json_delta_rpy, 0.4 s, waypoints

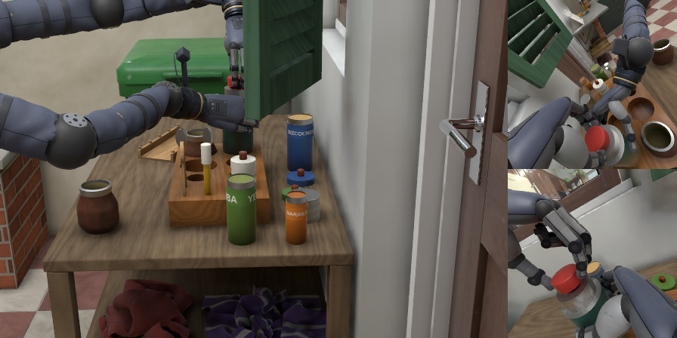R 656 241 881, 23 87 -44, 97 -26 0, 65, tips 15 6 125, 21 86 125, 4 86 125, -13 86 122, -27 83 109. L 656 239 960, -1 0 -100, -20 98 0, 35, tips 15 -18 124, 24 -68 125, 6 -68 125, -10 -43 56, -22 -42 51. Base. Camera 660 -1322 1321, 2 94 -35, 100 -3 -1

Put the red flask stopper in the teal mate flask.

{"right": {"position": {"x": 0.1, "y": 0.3, "z": -0.2}, "grip": 0.52, "thumb": {"thumb_x": 1.0, "thumb_y": 30.0, "thumb_z": -4.0}, "index": {"index_x": -1.1, "index_y": -15.6, "index_z": -1.0}, "middle": {"middle_x": 0.0, "middle_y": -9.0, "middle_z": -1.0}, "ring": {"ring_x": 1.0, "ring_y": -3.5, "ring_z": 0.0}, "little": {"little_x": 0.0, "little_y": -1.0, "little_z": 0.0}}, "left": {"position": {"x": 0.4, "y": 0.4, "z": -0.4}, "rotation": {"roll": 0.1, "pitch": 0.0, "yaw": 0.8}, "grip": 0.45, "thumb": {"thumb_x": 0.0, "thumb_y": 4.3, "thumb_z": 0.0}, "index": {"index_x": 0.2, "index_y": -4.5, "index_z": -0.2}, "middle": {"middle_x": 0.0, "middle_y": -4.5, "middle_z": 0.1}, "ring": {"ring_x": -0.1, "ring_y": 0.2, "ring_z": -0.2}, "little": {"little_x": 0.3, "little_y": 0.0, "little_z": 0.0}}, "base": {"forward": 0.1, "left": 0.0, "turn_left": 0.0}}
